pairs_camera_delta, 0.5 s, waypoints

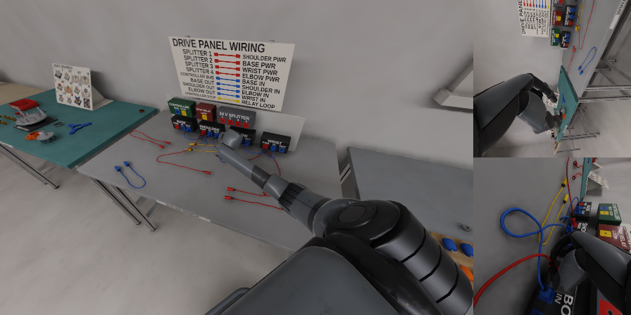R -31 -84 890, 43 2 90, -87 -25 42, 0, tips 16 35 107, 25 59 109, 6 45 64, -14 43 57. L -576 143 301, -69 21 70, -31 78 -54, 15, tips 17 -24 123, 25 -69 125, 6 -44 75, -13 -40 66. Base. Head -31 44. Camera 598, 0 -72 -70

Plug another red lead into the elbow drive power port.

R: position x=+3 y=-7 z=+6 grip=+1 thumb thumb_x=+5 thumb_y=+14 thumb_z=-6 index index_x=-1 index_y=-15 index_z=-10 middle middle_x=+0 middle_y=+0 middle_z=+1 ring ring_x=+0 ring_y=+0 ring_z=+0 | L: position x=-1 y=+0 z=+1 rotation rx=-0.2 ry=-0.3 rz=-0.2 grip=+1 thumb thumb_x=-1 thumb_y=+0 thumb_z=+0 index index_x=+0 index_y=+0 index_z=+0 middle middle_x=+0 middle_y=+0 middle_z=-1 ring ring_x=+0 ring_y=+0 ring_z=+0 | base forward=+0 left=+0 turn_left=+0.0
